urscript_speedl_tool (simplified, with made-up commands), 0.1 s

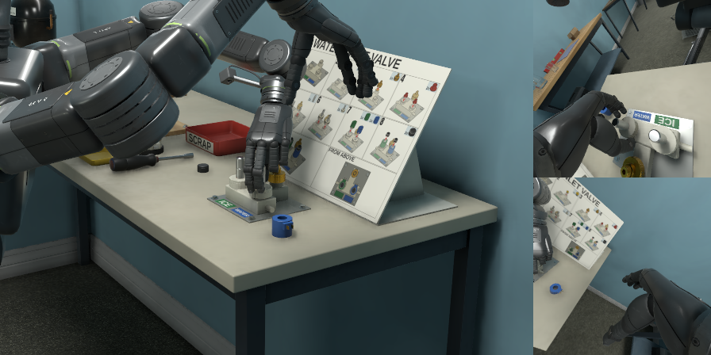R 84 282 1261, 0 100 0, 85 0 52, 96, tips 15 -12 123, 21 106 124, 4 106 125, -13 107 122, -28 104 102. L -7 503 1522, 0 100 1, 23 0 97, 48, tips 16 -15 125, 24 -78 126, 6 -78 125, -10 -41 62, -22 -40 56. Camera 564, 0 31 95, 100 -1 0

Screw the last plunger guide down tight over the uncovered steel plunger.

right: speedl(in_tool([0.000, 0.000, 0.000, 0.00, 0.00, 0.00]), a=5)
right: rq_move(0)
right: set_thumb([0.000, 0.000, 0.000])
right: set_index([0.000, 0.000, 0.000])
right: set_middle([0.000, 0.000, 0.000])
right: set_ring([0.000, 0.000, 0.000])
right: set_little([0.000, 0.000, 0.000])
left: speedl(in_tool([0.002, 0.003, -0.003, -0.03, 0.00, -1.89]), a=5)
left: rq_move(128)
left: set_thumb([0.000, 0.000, 0.000])
left: set_index([0.000, 0.000, 0.000])
left: set_middle([0.000, 0.000, 0.000])
left: set_ring([0.000, 0.000, 0.000])
left: set_little([0.001, -0.004, 0.010])
